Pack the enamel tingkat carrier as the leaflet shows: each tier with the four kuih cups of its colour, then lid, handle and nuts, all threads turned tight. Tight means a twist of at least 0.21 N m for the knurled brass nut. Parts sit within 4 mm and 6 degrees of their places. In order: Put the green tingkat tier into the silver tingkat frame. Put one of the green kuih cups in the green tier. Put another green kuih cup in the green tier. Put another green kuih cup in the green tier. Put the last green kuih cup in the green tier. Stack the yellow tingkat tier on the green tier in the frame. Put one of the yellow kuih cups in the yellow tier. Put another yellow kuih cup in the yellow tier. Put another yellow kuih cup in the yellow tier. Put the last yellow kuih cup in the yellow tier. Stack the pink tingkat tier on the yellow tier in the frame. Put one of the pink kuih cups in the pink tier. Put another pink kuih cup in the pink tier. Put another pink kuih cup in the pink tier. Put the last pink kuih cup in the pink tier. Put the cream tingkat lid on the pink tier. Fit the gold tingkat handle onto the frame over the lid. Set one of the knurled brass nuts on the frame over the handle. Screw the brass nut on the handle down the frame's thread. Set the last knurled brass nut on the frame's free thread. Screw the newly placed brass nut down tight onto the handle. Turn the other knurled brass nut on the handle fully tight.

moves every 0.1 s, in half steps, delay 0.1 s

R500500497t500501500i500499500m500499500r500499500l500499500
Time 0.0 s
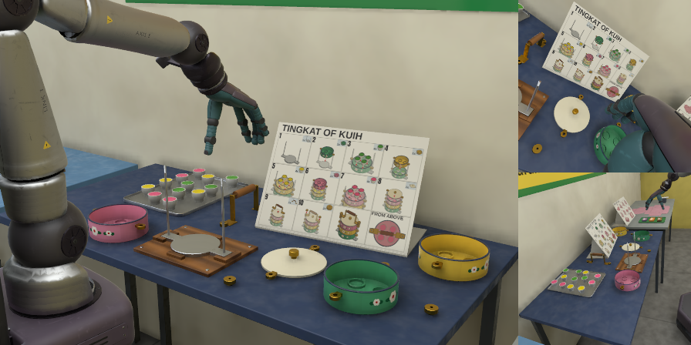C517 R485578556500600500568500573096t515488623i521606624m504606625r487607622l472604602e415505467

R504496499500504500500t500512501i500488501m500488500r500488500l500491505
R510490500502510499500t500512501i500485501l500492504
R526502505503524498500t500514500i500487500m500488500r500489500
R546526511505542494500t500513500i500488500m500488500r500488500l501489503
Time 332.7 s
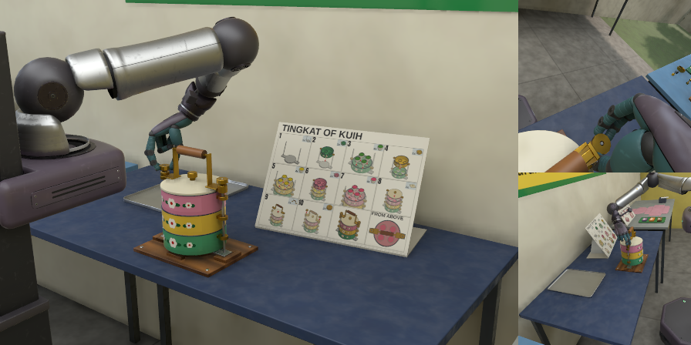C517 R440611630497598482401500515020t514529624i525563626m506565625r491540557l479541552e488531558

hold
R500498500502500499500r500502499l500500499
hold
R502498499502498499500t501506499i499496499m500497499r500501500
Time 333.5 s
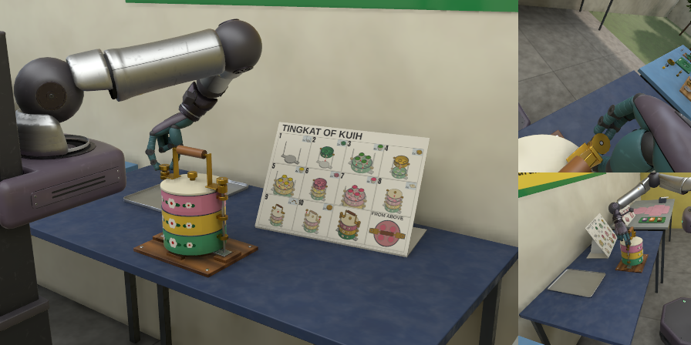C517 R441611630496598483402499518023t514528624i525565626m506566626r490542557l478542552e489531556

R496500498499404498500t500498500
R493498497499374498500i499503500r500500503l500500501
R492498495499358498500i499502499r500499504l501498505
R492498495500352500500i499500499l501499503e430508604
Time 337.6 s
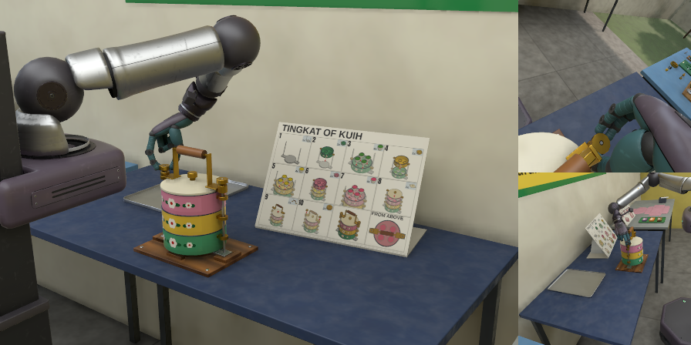C517 R441611630497599483401500514023t515528624i524567626m506566626r490542556l478542551e488530557

R496500498500388500500
R493500497500366500500m500501500
R492498495499354498500
R494498494499352498500m500501500r500498503l500499501
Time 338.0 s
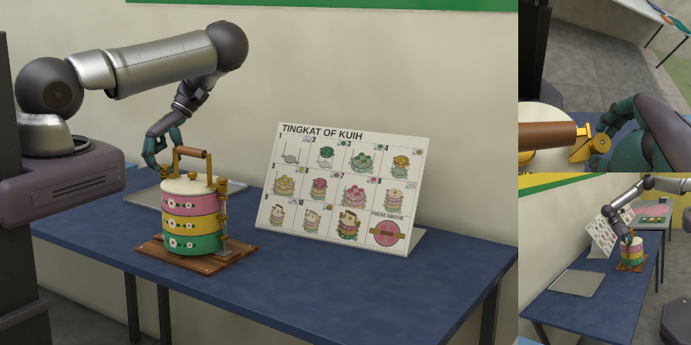C517 R441611630507599486411500455028t515525624i524569625m506569626r490542556l478542551e482533570

R496498493499350498500r500498506l501498505e428478581
R496498493499350498500r500499505l500498504e422444568
R498496492499352498500r500500503l501499506e426430555
R499496494499368498500r500500502e443432533
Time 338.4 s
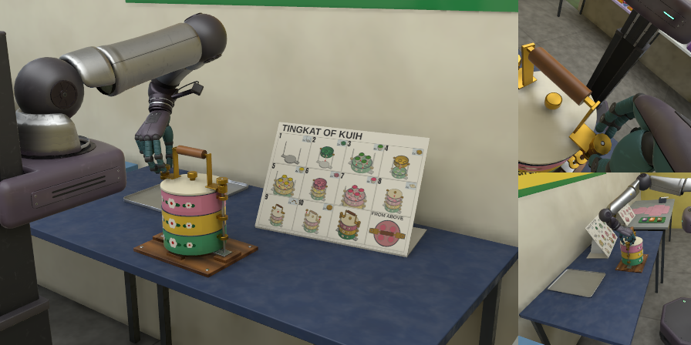C517 R440612630516599497473501404029t515525624i524569625m506569626r490541561l478540555e471530584

R500496493499392498500r500500502l501499504
R501498495499430498500r500500502l500500502
R501498495499464498500r500500502l500500501
Rr500500502
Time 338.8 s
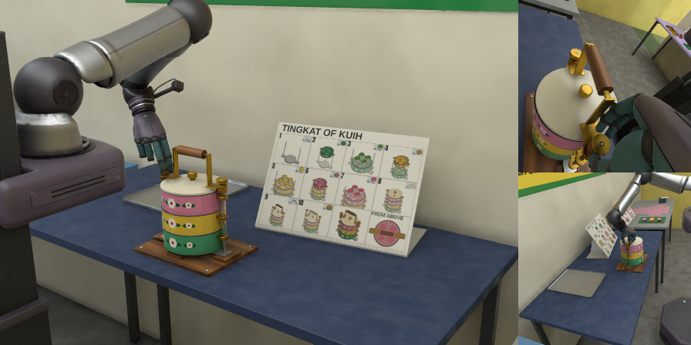C517 R440611630516599505530500405029t515525624i524569625m506570626r490540564l479539559e463520588

hold
hold
R501498497500502500500t500504500i500495500m501494499
R499500498500506500500
R499500498500510500500t500501500i500494500m500494500
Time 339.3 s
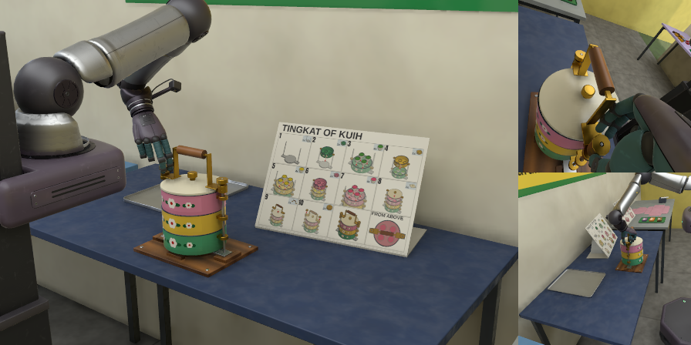C517 R440611629516599506533500405027t515526624i524568626m506568626r490540566l479539560e463520588

R501500497500514500500t500498500i500494500m499500500
R502500499500526500500t500503499i499498499m500499499
R500500500500544500500t500509498i499498498m500497498r500500498l500500498
R499500503500578500500t501511498i499496498m500495498r500500497l501500497
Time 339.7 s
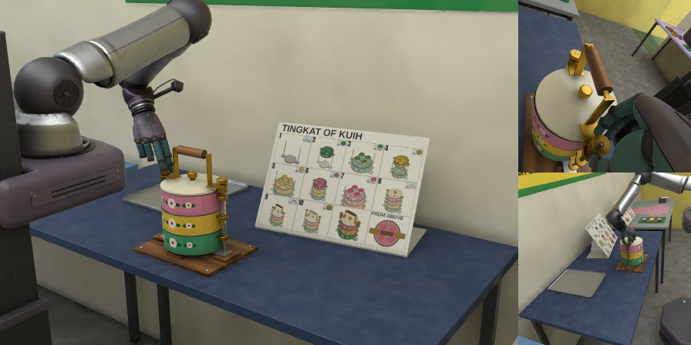C517 R440611629517599504525500403023t515526624i524563626m506565625r490540566l479539560e463520588

R499498503502610499500t501507499i499496499m500496499r500500497
R501498502502632499500r500500497l501501497
R501498502501642502500i499495499r500500497
R504498502501644502500t501508498i499494498m500495498l500500498e565520437
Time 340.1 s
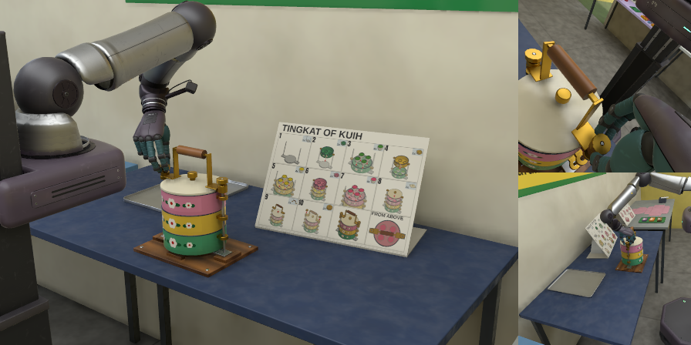C517 R440611630517598496473500404022t515528624i524564625m506565625r490540562l479540556e466524587

R505498501501646502500t501509498m500494498r500501497l500500498
R505498501500646500500t501510497i499494498l500500498e583522398
R505498501501644502500r500501497l500501498e588530379
R504498500501628502500t501509498l500501498e578528378
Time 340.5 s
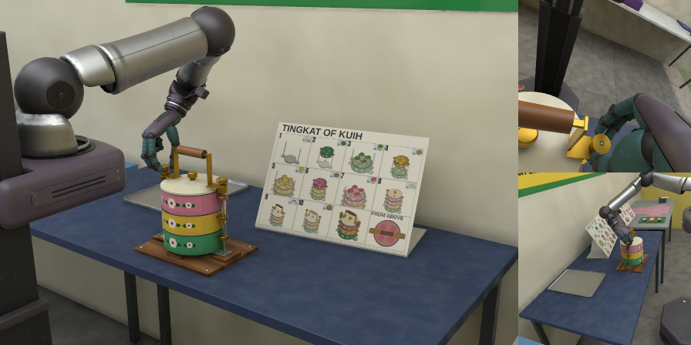C517 R440611630509598485412501453021t515528624i524564625m507565625r490541559l479540553e477526575

R504496500501606502500r500501498e562530390
R503496498501570502500
hold
R502498499
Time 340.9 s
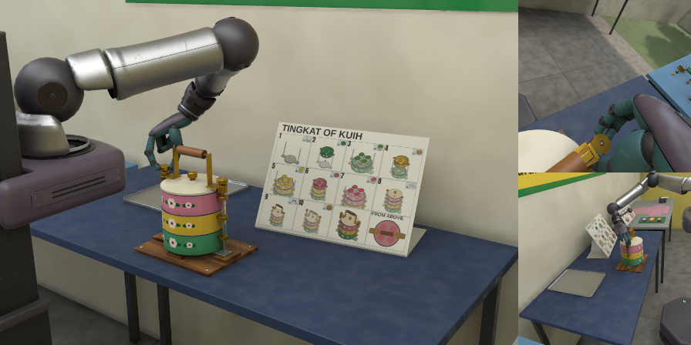C517 R440611630497598482401500515021t515528624i525564625m507565625r490542556l478541551e488531558

hold
hold
R500498500502496499500t501507498i499495499m499496498r500501500l500501500
R500498500502490499500t500502500i500498500m500499500l500501500
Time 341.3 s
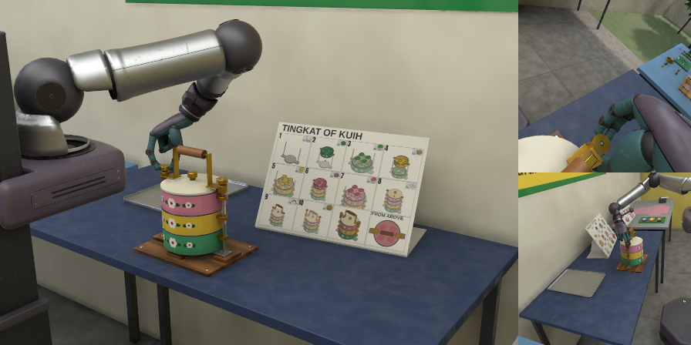C517 R440611630496598483402500521021t515528624i525564625m507565625r490542556l478541551e489531556

R499498498502476499500t500499500i500501500m500501500r500499500l500499500
R499498498500456500500t500497500i500503500m500503500r500499500l500499500
R496500498500420500500
R496500498499388498500m500502500
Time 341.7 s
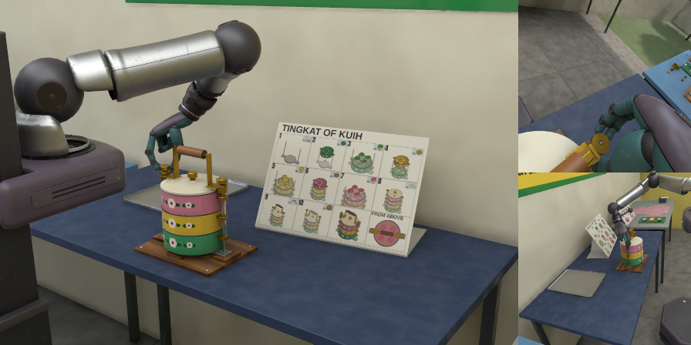C517 R441611630498599483401500511025t516527624i525566626m506567625r490542556l478541551e488532558

R493498497499364498500
R492498495499354498500
R494498494500352500500i500501500r500500501l501500501
R496498493500350500500t499500500i499501500r500498503l501498503e428472581
